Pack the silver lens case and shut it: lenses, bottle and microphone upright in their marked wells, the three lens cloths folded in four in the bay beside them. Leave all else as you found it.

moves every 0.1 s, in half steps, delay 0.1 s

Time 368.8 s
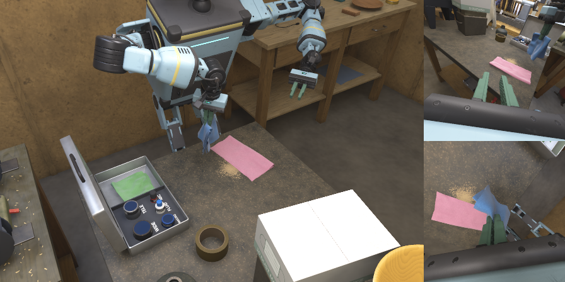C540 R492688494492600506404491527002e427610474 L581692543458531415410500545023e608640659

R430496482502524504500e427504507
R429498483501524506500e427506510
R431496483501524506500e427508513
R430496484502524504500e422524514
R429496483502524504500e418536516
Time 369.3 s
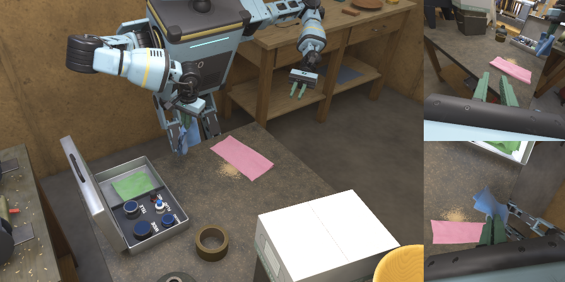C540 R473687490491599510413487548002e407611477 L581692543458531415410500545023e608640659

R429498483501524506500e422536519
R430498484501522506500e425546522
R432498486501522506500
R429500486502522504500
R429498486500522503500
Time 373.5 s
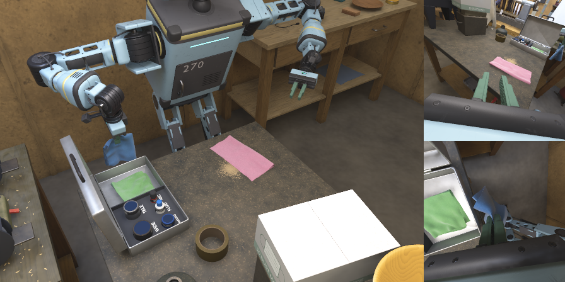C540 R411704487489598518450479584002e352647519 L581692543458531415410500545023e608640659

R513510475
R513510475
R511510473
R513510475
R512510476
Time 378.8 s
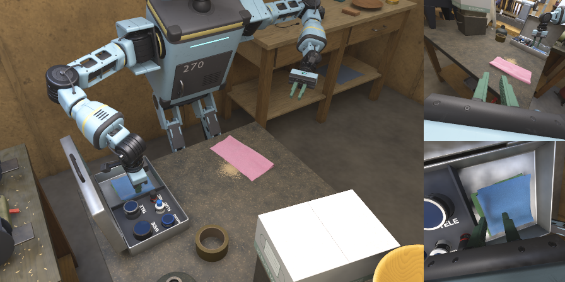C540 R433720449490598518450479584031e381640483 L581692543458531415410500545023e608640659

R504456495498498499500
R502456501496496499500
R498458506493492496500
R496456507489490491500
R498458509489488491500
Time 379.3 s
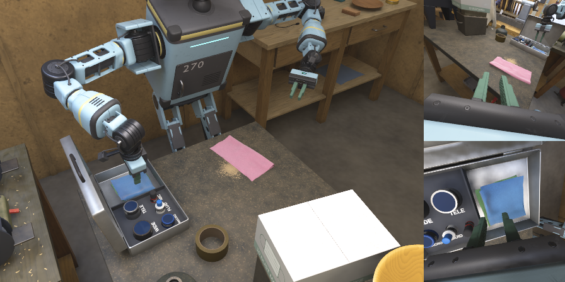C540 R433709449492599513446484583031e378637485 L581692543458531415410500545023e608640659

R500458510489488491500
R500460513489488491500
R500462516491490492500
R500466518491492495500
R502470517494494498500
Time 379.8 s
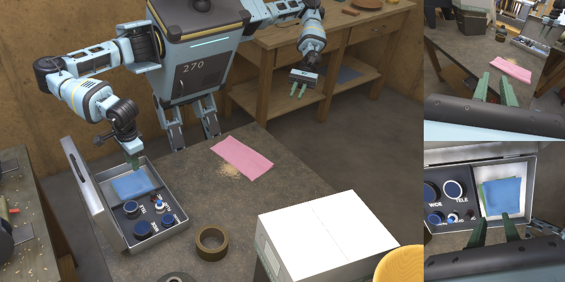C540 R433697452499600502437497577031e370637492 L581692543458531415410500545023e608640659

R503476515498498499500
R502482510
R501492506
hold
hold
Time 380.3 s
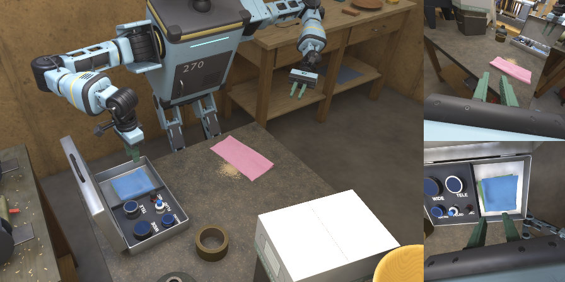C540 R433693455500600500436499576031e368637494 L581692543458531415410500545023e608640659

R511500506500500500540
R522500511500498500540
R535502518500498500540
R545502524
R554502526
R557502528e534480471
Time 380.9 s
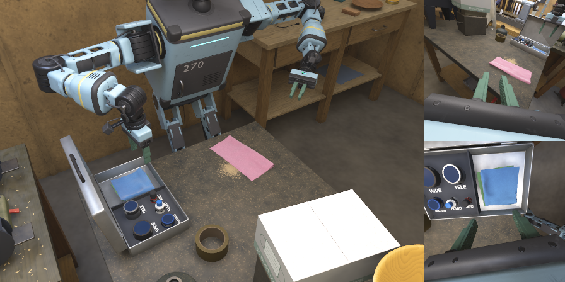C540 R440693459500600500435499576076e371636491 L581692543458531415410500545023e608640659

R558504530
R560504531
R560506531
R560504528
R558506530
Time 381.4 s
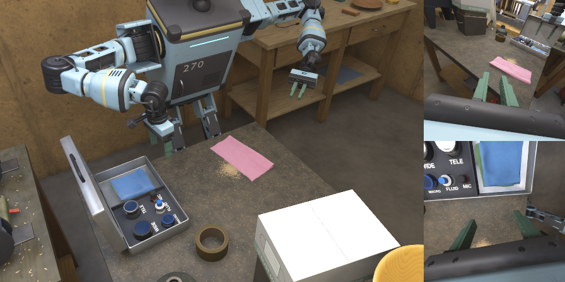C540 R457694467500600500435499576075e382632483 L581692543458531415410500545023e608639659

R557506528e553486473
R560508528e554482475
R560508528498500499500
R560510528
R558512527
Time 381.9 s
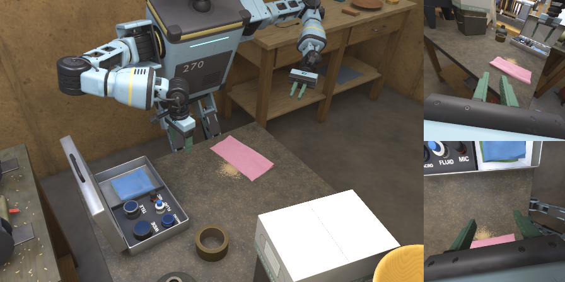C540 R473696475500600500435500576075e397628475 L581692543458531415410500545023e608639659

R559514525
R561514526
R560516528e567496487
R560518528
R558520527
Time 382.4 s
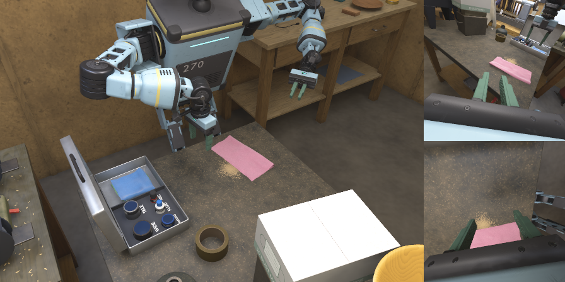C540 R489700482500600500435500576075e416628470 L581692543458531415410500545023e608639659

R555522527
R555520527
R555522527
R557524525e564508503
R557526528
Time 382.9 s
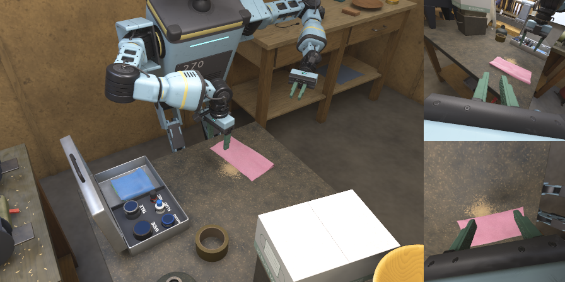C540 R505705489500600500435500576075e434631469 L581692543458531415410500545023e608639659

R558528530
R557532528
R549538525
R542540521
R531542515e537522512
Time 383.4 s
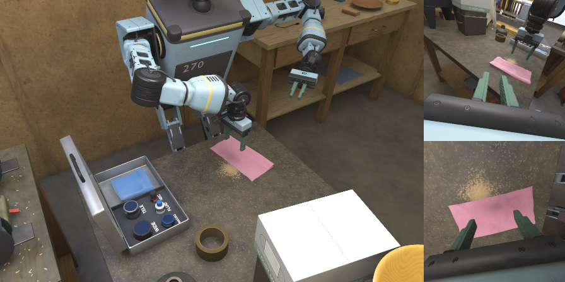C540 R520714497500600500435500576075e452636472 L581692543458531415410500545023e608640659

R520542511e526520509
R512536504
R506532502
hold
R500504500
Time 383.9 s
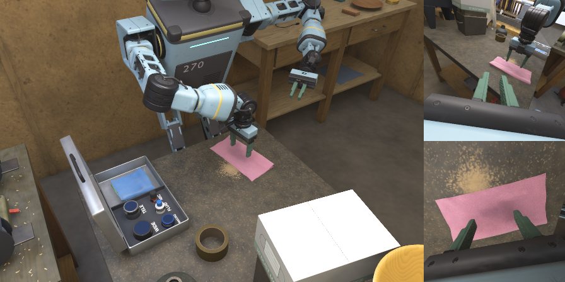C540 R526724499500600500435500576075e459643474 L581692543458531415410500545023e608640659

hold
hold
R502502501
R504506501
R507508501
R507510501
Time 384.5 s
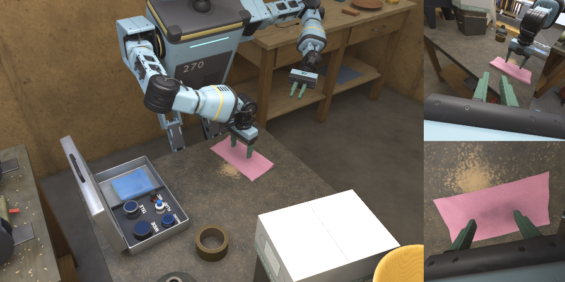C540 R527726499500600500435500576075e459643474 L581692543458531415410500545023e608640659

R504510501
R500510500
R500510500
R500510500
R500510500
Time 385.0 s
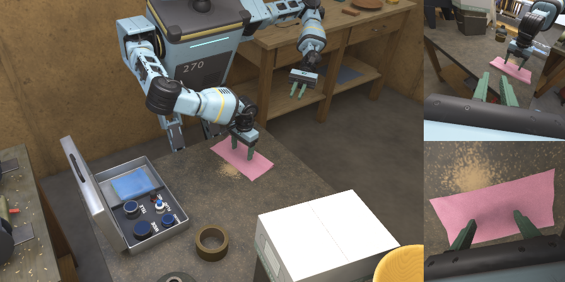C540 R527729499500600500435500576075e460645475 L581692543458531415410500545023e608640659

R500510500
R500510500
R500510500
R500510500
R500508500
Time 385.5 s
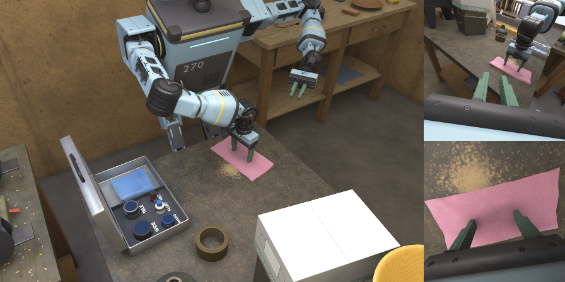C540 R527731499500600500435500576075e461647475 L581692543458531415410500545023e608640659

R500506500
R500506500
R500506500
R500500500
hold
hold
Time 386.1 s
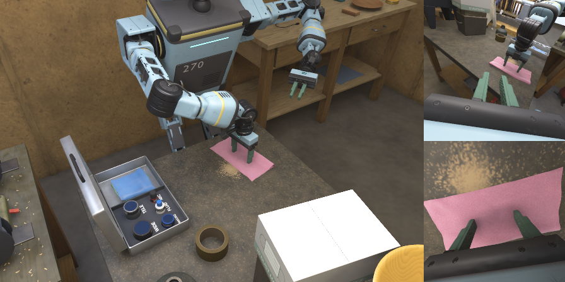C540 R527733499500600500435500576075e461648475 L581692543458531415410500545023e608640659

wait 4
R498502499
R498504499
R500506500
R500508500500500500500
hold
hold
R500508500500500500493
hold
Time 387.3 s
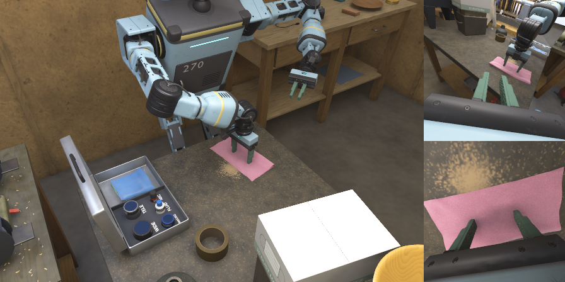C540 R527733499501600500435501576075e461648475 L581692544458531415410500545023e608640659

R498506499500500500493
R498506499500500500493
hold
R500506500500500500493
hold
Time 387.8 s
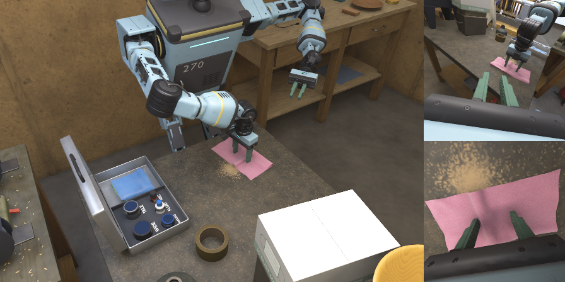C540 R527733499501600500435501576056e460648475 L581692544458531415410500545023e608640659

R500506500500500500493
hold
R498506499500500500493
hold
R500506500500500500493
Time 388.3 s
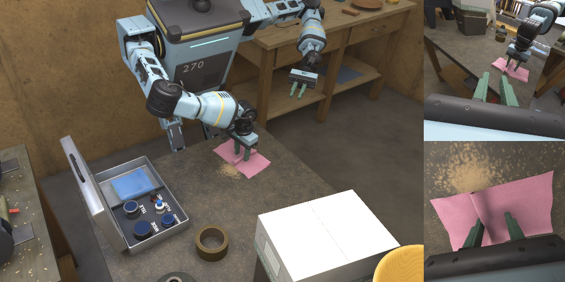C540 R527733499501600500435501576042e460648475 L581692544458531415410500545023e608640659

hold
R499508502500500500493
hold
R498506499502500501493
hold
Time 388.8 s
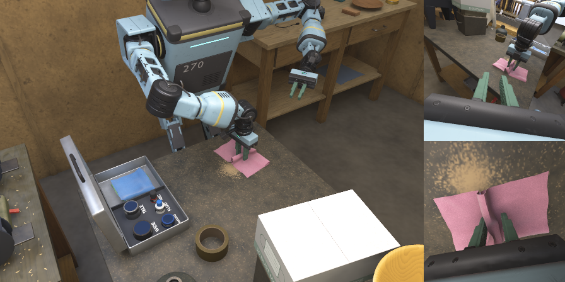C540 R527733499501600500435501576022e460648475 L581692544458531415410500545023e608640659

R498506499500500500493
hold
R499508502499500502494
hold
R497506500500500500496
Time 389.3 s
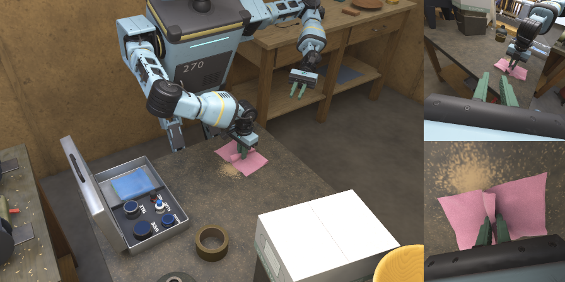C540 R527733499501600500435501576011e461648475 L581692544458531415410500545023e608640659

hold
R499508502
hold
R499508502502500501497
R497506500502500501497
R497506500500498500497
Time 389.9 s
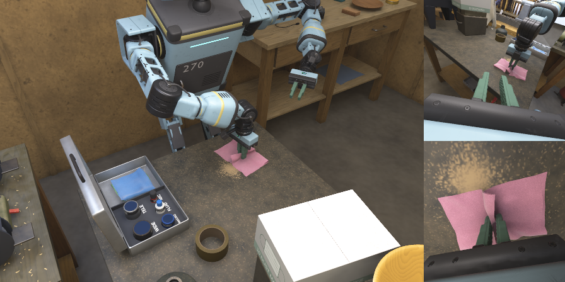C540 R527732499501600500435500576009e460648475 L581692544458531415410500545023e608640659

R499508502500498500497
hold
hold
R499506502502500501497
R499506502502500501504
hold
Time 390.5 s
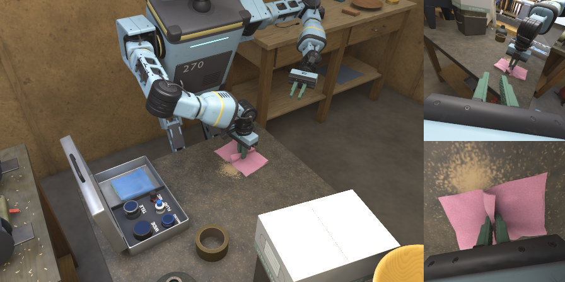C540 R528732499501600500435500576008e460648475 L581692544458531415410500545023e608640659

hold
hold
R496508502
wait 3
R500502500
R499502502
R497502500
R499498502500500500497
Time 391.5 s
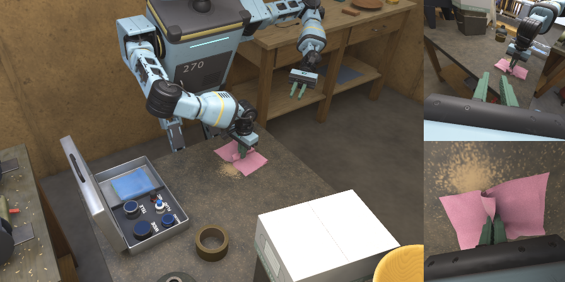C540 R527732499501600501435500576003e460649475 L581692543458531415410500545023e608640659

R500496500
R500494500
R500490500500500500504
R500486500
R500482500
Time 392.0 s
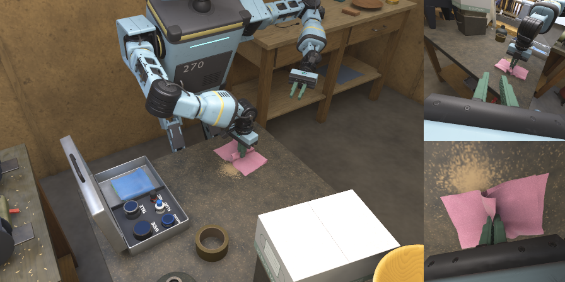C540 R527731499500600501435500576002e460648475 L581692543458531415410500545023e608640659

R500476500
R501470498
R501466498
R500460500
R500456500
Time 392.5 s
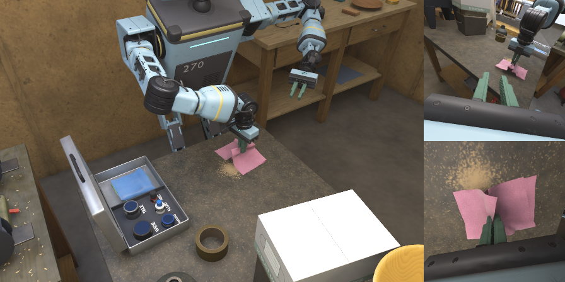C540 R527724499501600500435500576002e459644474 L581692543458531415410500545023e608640659

R500456500e500468500
R500456500
R502454501
R500456500
R500458500
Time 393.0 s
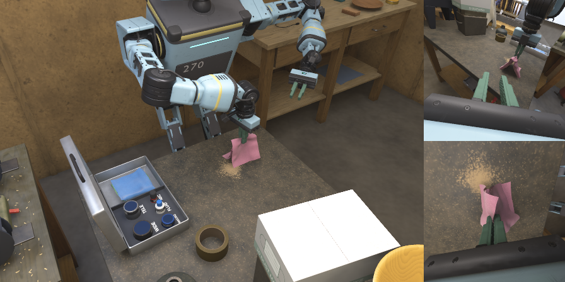C540 R527711499501600500435500576002e457636474 L581692543458531415410500545023e608640659

R501460498
R500466500
R500472500
R500484500
hold
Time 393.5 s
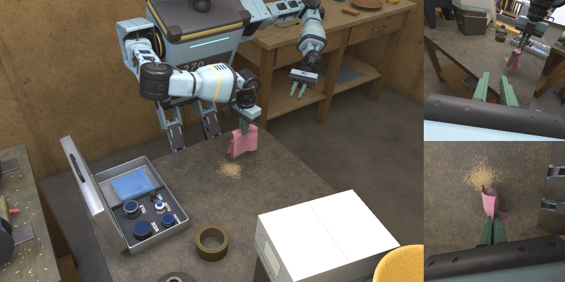C540 R527701499501600500435500576002e456631474 L581692543458531415410500545023e608640659

hold
hold
hold
R502500501
hold
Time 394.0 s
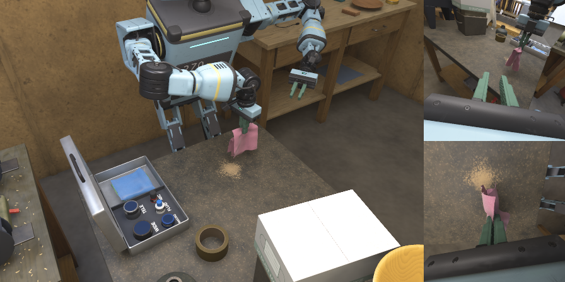C540 R527701499501600501435500576002e456631474 L581692543458531415410500545023e608640659

R502502501
hold
R500500500
hold
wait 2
R490496497500502500500
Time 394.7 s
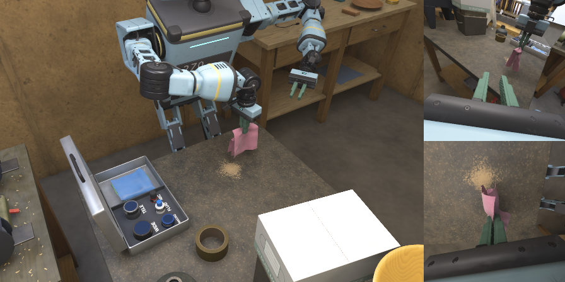C540 R528701500501600501435500576002e456631474 L581692543458531415410500545023e608640659

R475490493
R460482488502502501500
R450478485503502503500e452480489
R440476482502502504500
R434476483502504504500
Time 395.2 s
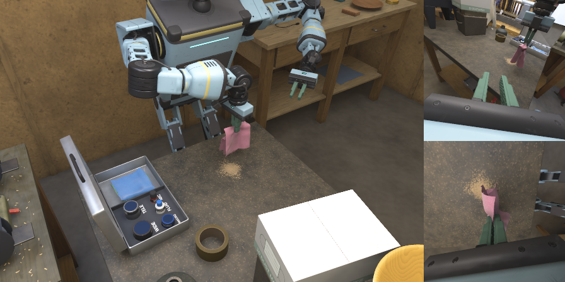C540 R518697497500600502436499577002e448629472 L581692543458531415410500545023e608640659

R431478483503504503500
R430480482503504503500
R429482483505502504500
R430484484505502504500
R430488484503504503500e429496504
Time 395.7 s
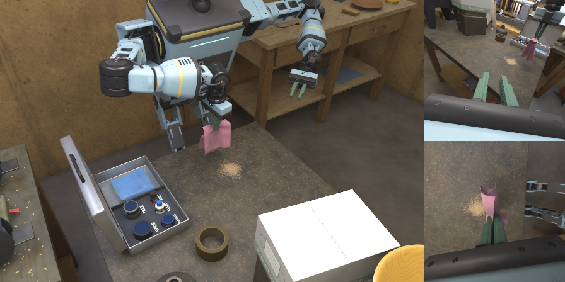C540 R499691492498600505438495578002e429626470 L581692543458531415410500545023e608640659

R429490483503504503500e428494509
R429492483505504504500
R427494485503504505500
R426494486503504505500
R428494487503504503500
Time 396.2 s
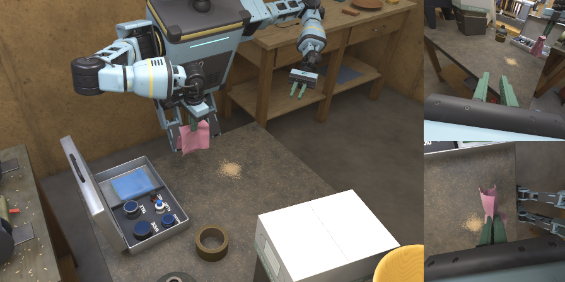C540 R479689488495600508441491580002e408626472 L581692543458531415410500545023e608640659

R428494487503504503500
R428494487505504504500
R426496489505504504500
R425498491502504504500
R425498491502504504500
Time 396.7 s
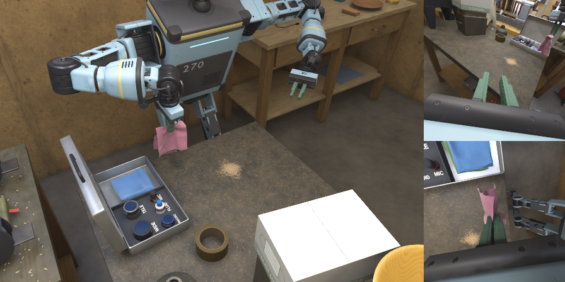C540 R459688485493599512445487582002e388630480 L581692543458531415410500545023e608640659

R425496491505504504500
R425498491505504504500
R425500493
R423502496502502504500
R422502498503504503500
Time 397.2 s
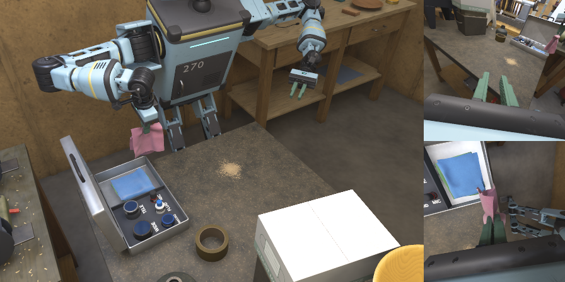C540 R438687483491599514448483583002e370636492 L581692543458531415410500545023e608640659

R423502499503504503500
R427504505
R432508514502502504500
R437512523e467528563
R443520536502502501500e467536569
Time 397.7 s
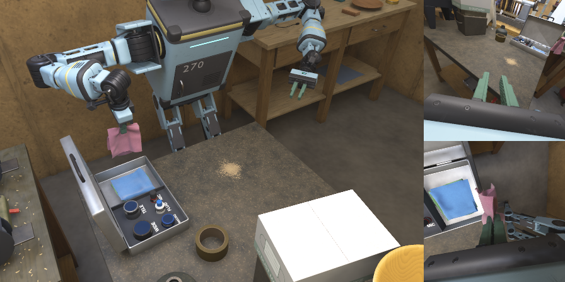C540 R416689486490598517450480585002e355644513 L581692543458531415410500545023e608640659

R449530544e470528571
R464540535e476508558
R478544524
R490540512
R496532505
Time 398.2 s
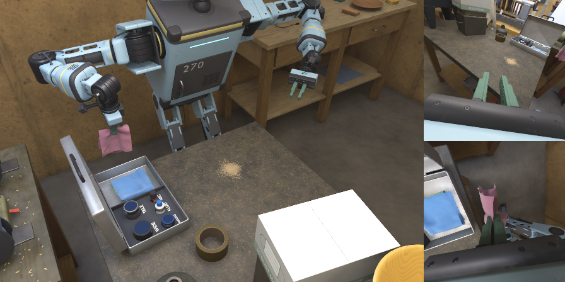C540 R408698494490598517451480585002e349648525 L581692544458531415410500545023e608640659

R499520502
R499506502500500500500
hold
hold
hold
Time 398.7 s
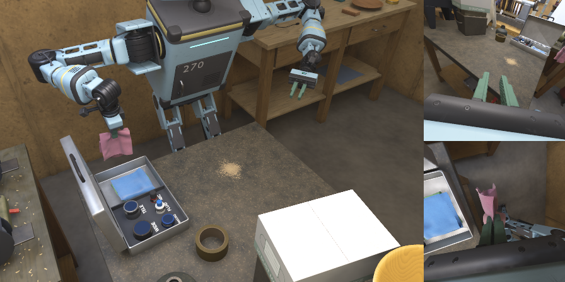C540 R407702494490598517451480585002e349647527 L581692543458531415410500545023e608640659

hold
hold
hold
R501504496
R504508493502500501500
R507512488
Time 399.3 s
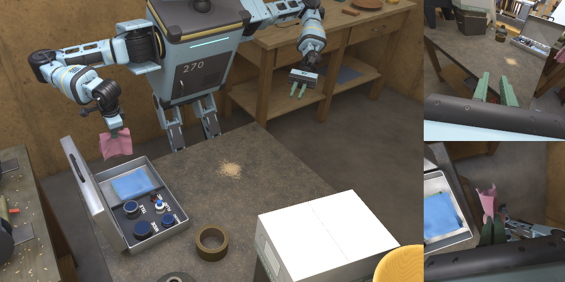C540 R407702494490598517451480585002e349647526 L581692544458531415410500545023e608640659

R508514484
R508514481
R509514479
R511512478
R512510476
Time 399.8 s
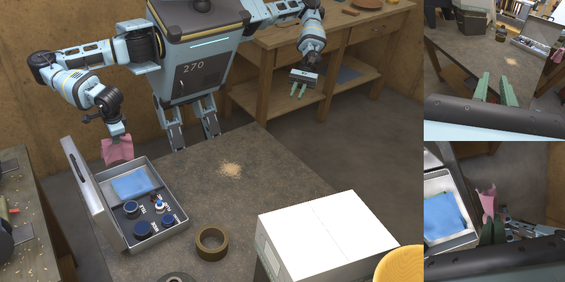C540 R410706489489598518451479584002e352646519 L581692543458531415410500545023e608640659

R513510475
R513508475
R513506475
R513508475
R513508475
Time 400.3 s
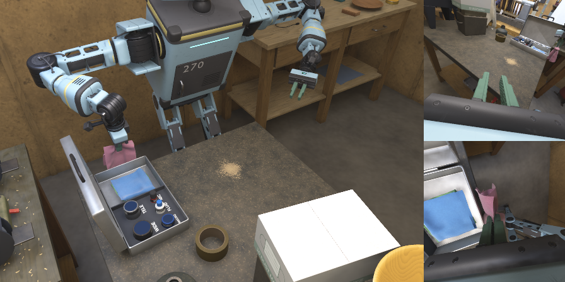C540 R413708482489598518451479584002e354644513 L581692543458531415410500545023e608640659

R515506476
R515508476
R513510475
R513512477
R512512479
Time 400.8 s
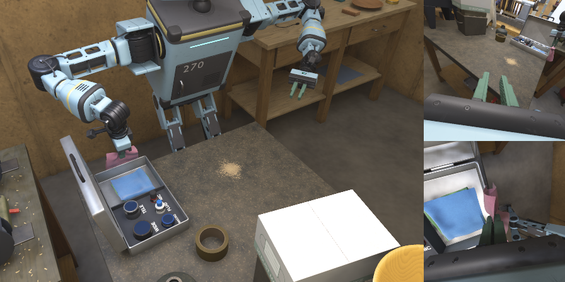C540 R417711475489598518451479584002e359643506 L581692543458531415410500545023e608640659

R513512477
R513514477
R512514479
R512514479
R513514477
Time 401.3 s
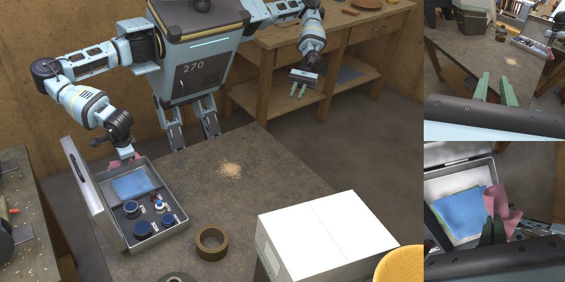C540 R420714469489598518451479584002e363643499 L581692543458531415410500545023e608640659

R513512477
R513512477e518490478
R513512477
R515512476
R512514479
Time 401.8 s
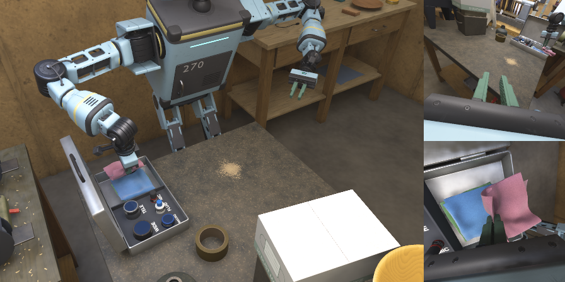C540 R424718463489598518451479584002e369641493 L581692543458531415410500545023e608640659

R513512477
R513512477
R513512477
R515510476
R513510477
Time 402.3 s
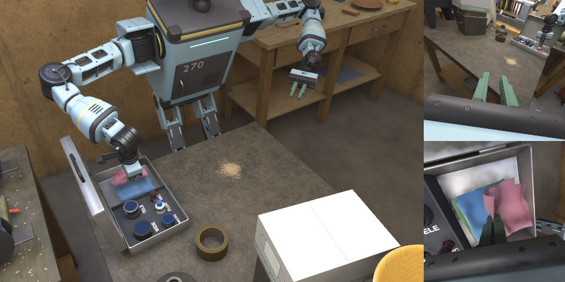C540 R427721457489598518451479584002e374641488 L581692543458531415410500545023e608640659

R512508482
R509506486
R506504489
hold
hold
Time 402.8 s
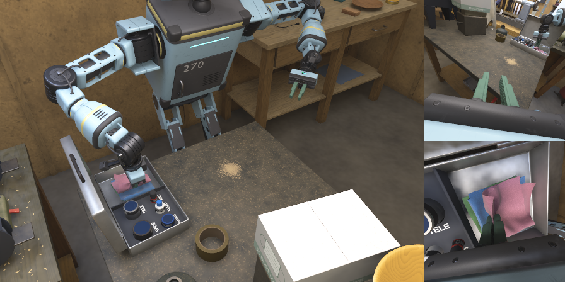C540 R430723452489598518451479585002e379642485 L581692543458531415410500545023e608640659

hold
hold
R500500497
R502500494500498497500
R505500494
R505502494500500500500
